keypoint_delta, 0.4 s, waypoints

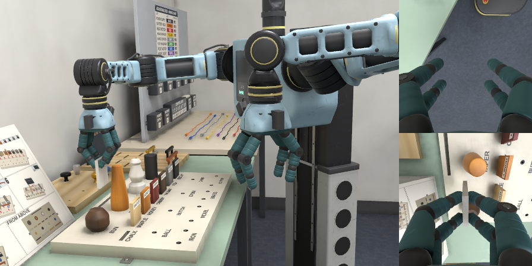R -257 263 1018, 2 100 1, 98 -1 -20, 1, tips 19 -9 130, 19 9 131, -19 9 130, -19 -9 130. L 111 225 723, 0 100 0, 92 0 39, 60, tips 18 38 131, 19 -38 131, -19 -38 131, -19 38 131. Base. Camera 1238, -1 19 98, 100 4 0

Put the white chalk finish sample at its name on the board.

R560543391505501496496501498t500523487i500466475m500467476r500533476 L500500500t500500500i500499500m500500500r500500500 B500500500
